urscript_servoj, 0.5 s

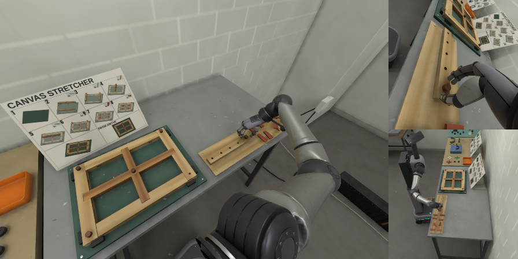R joints 139 117 57 72 -77 -94 -86, 271 -545 36, 0 0 -100, 65 76 0, 30, tips 13 18 104, 20 61 106, 6 61 105, -8 34 55. Torso joints 774. Base. Head -43 48. Camera 107 -57 587, 49 -46 -74, -68 -73 0
servoj([2.4313, 2.0507, 1.0001, 1.2631, -1.3356, -1.6482, -1.5069])
rq_move(159)
set_thumb([0.013, 0.018, 0.104])
set_index([0.020, 0.061, 0.106])
set_middle([0.006, 0.061, 0.105])
set_ring([-0.008, 0.034, 0.055])
set_torso([0.774])
set_base([0.000, 0.000, 0.0000])
set_head([-0.7545, 0.8385])

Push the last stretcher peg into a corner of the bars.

servoj([2.4313, 2.0543, 0.9928, 1.2637, -1.3360, -1.6404, -1.5120])
rq_move(181)
set_thumb([0.013, 0.021, 0.104])
set_index([0.020, 0.055, 0.106])
set_middle([0.006, 0.056, 0.105])
set_ring([-0.008, 0.034, 0.054])
set_base([0.000, 0.000, -0.0001])
